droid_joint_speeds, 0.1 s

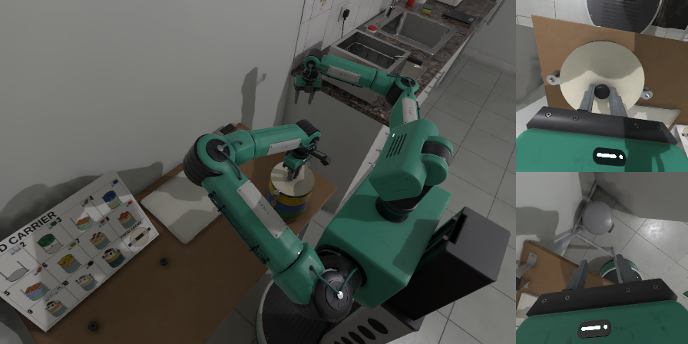R joints 101 66 -97 86 -86 93 -113, 607 -499 180, 1 0 -100, -73 -68 -1, 55. L joints 116 2 -102 111 -69 72 101, 377 -106 189, 1 0 -100, 4 100 0, 27. Torso joints 576. Base. Camera 93 538 1034, 36 -52 -78, -76 -65 8

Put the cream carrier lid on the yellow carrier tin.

[0.00, 0.00, 0.00, 0.00, 0.00, 0.00, 0.00, 0.50, -0.03, -0.01, -0.03, 0.01, -0.04, -0.03, 0.02, 1.00, 0.000, 0.000, 0.000, 0.00]
